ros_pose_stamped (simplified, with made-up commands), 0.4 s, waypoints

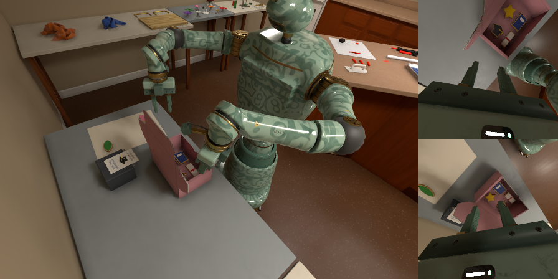R 559 -149 234, 6 19 -98, -84 54 5, 42. L 590 171 252, 5 -20 -98, -91 -42 5, 43. Base. Camera 835 439 755, -46 -50 -73, -79 61 8
right_pose: {position: {x: 0.5594, y: -0.1491, z: 0.2337}, orientation: {x: -0.477, y: 0.873, z: 0.070, w: 0.072}}
right_gripper: {position: 0.0424}
left_pose: {position: {x: 0.5895, y: 0.1712, z: 0.2524}, orientation: {x: 0.839, y: -0.534, z: 0.074, w: 0.075}}
left_gripper: {position: 0.0430}
base: {forward: 0.0000, left: 0.0000, turn_left: 0.000}

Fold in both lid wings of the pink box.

right_pose: {position: {x: 0.6027, y: -0.1785, z: 0.2473}, orientation: {x: -0.601, y: 0.791, z: 0.078, w: 0.085}}
left_pose: {position: {x: 0.6287, y: 0.1598, z: 0.2533}, orientation: {x: 0.765, y: -0.632, z: 0.088, w: 0.083}}
left_gripper: {position: 0.0400}
base: {forward: 0.0000, left: 0.0001, turn_left: 0.000}
